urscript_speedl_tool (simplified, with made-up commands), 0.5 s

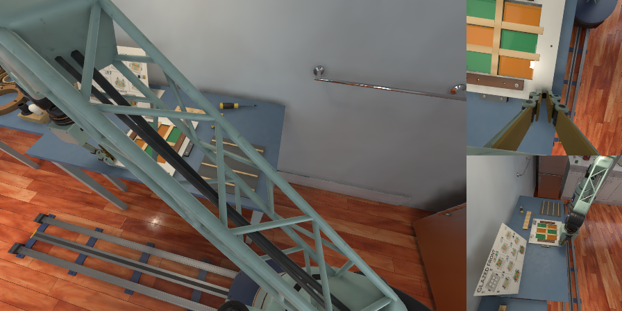R -532 676 457, 0 100 0, -24 0 -97, 12. Base. Camera 1581, 0 82 57, 100 0 0

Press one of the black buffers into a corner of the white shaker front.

speedl(in_tool([-0.002, -0.001, -0.002, 0.01, -0.01, 0.00]), a=5)
rq_move(216)
set_base([0.000, 0.000, 0.000])
